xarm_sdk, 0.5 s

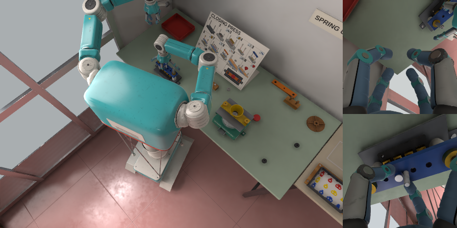R 396 76 92, 2 0 -100, -100 -5 -2, 23, tips 0 -19 123, 93 0 111, 0 18 123, -93 0 111. L 521 194 304, 0 0 -100, -34 -94 0, 32, tips 0 23 123, 23 0 123, 0 -22 123, -23 0 123. Base. Camera -307 -391 1258, 33 22 -92, 44 -90 -6
right.set_servo_cartesian([395.9, 76.5, 91.9, -179.1, 0.2, -87.1])
right.set_gripper_position(157)
right.move_thumb(0.0, -18.6, 123.4)
right.move_index(93.3, 0.0, 111.1)
right.move_middle(0.0, 18.2, 123.1)
right.move_ring(-92.6, 0.0, 111.1)
left.set_servo_cartesian([521.2, 194.3, 304.2, -179.8, -0.1, -19.7])
left.set_gripper_position(215)
left.move_thumb(0.0, 22.9, 123.0)
left.move_index(22.9, 0.0, 122.8)
left.move_middle(0.0, -22.3, 123.4)
left.move_ring(-22.8, 0.0, 123.3)
base.move(0.0, 0.0, 0.0)

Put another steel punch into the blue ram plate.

right.set_servo_cartesian([395.6, 76.3, 118.5, -179.0, 0.2, -87.1])
right.set_gripper_position(160)
right.move_thumb(0.0, -18.7, 123.4)
right.move_index(96.0, 0.0, 108.9)
right.move_middle(0.0, 18.6, 123.1)
right.move_ring(-96.0, 0.0, 108.0)
left.set_servo_cartesian([521.3, 194.3, 304.2, -179.8, -0.1, -19.7])
left.set_gripper_position(212)
left.move_thumb(0.0, 22.7, 123.7)
left.move_index(23.1, 0.0, 122.7)
left.move_middle(0.0, -22.4, 123.4)
left.move_ring(-22.3, 0.0, 123.4)
